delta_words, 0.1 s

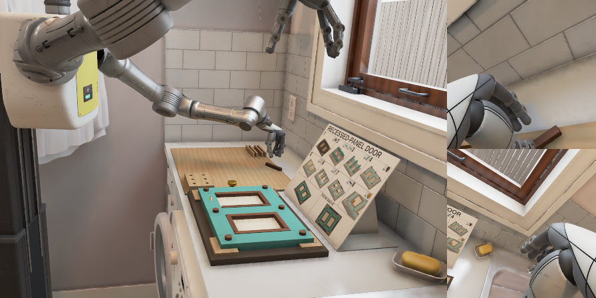R 156 32 841, 0 100 0, 100 0 -5, 104, tips 9 -10 133, 25 112 135, 7 113 135, -11 113 131. L 234 487 1621, 4 100 2, -81 4 -58, 20, tips 16 -32 134, 25 -69 136, 6 -69 135, -12 -69 132. Base. Camera 560, 1 28 96, 100 -5 0

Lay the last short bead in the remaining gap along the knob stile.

R right 0 L right 1 down 15 away 4 tipaway 0 close 1t500500500i500500500r500500500 B500500500
